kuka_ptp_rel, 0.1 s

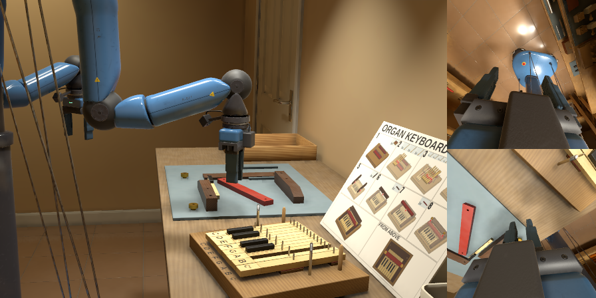R joints 53 -6 114 0 -108 24, 268 -468 975, 0 -1 -100, -97 -22 0, 22. L joints 0 -13 123 0 -109 0, 344 216 985, 0 0 -100, 0 -100 0, 94. Torso joints 835. Base. Camera -713 -1118 1300, 80 56 -21, 58 -82 2

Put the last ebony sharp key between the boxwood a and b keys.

R: PTP_REL {A1 -5.13, A2 -0.02, A3 -0.06, A4 -0.10, A5 -0.09, A6 10.78}
